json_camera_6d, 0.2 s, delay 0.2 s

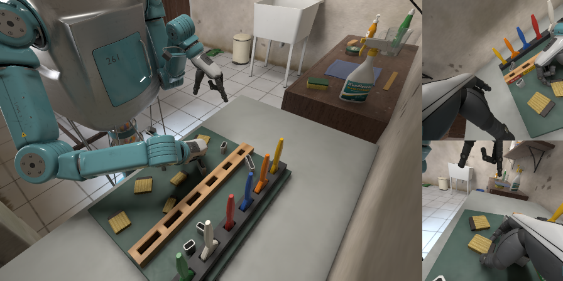R -64 52 736, -18 39 90, 88 -35 32, 19, tips 16 22 124, 15 68 125, 6 44 70. L -2 -155 758, 2 74 67, -89 -29 35, 72, tips 15 12 123, 16 -106 124, 6 -44 74. Base. Camera 562, -3 -74 -67
{"right": {"position": [-0.064, 0.052, 0.736], "rotation": [-0.436, -0.854, 0.282, 0.882, -0.345, 0.320], "gripper": 0.019, "thumb": [0.016, 0.022, 0.124], "index": [0.015, 0.068, 0.125], "middle": [0.006, 0.044, 0.070]}, "left": {"position": [-0.002, -0.155, 0.758], "rotation": [-0.455, 0.603, -0.655, -0.890, -0.288, 0.353], "gripper": 0.072, "thumb": [0.015, 0.012, 0.123], "index": [0.016, -0.106, 0.124], "middle": [0.006, -0.044, 0.074]}, "base": [0.000, 0.000, 0.000]}

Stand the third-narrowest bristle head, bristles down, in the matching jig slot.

{"right": {"position": [-0.058, 0.036, 0.708], "rotation": [-0.500, -0.769, 0.400, 0.861, -0.389, 0.328], "gripper": 0.004, "thumb": [0.016, 0.030, 0.123], "index": [0.016, 0.064, 0.124], "middle": [0.006, 0.044, 0.065]}, "left": {"position": [-0.002, -0.155, 0.758], "rotation": [-0.455, 0.603, -0.655, -0.890, -0.289, 0.353], "gripper": 0.072, "thumb": [0.015, 0.012, 0.123], "index": [0.016, -0.106, 0.124], "middle": [0.007, -0.043, 0.075]}, "base": [0.000, 0.000, 0.000]}
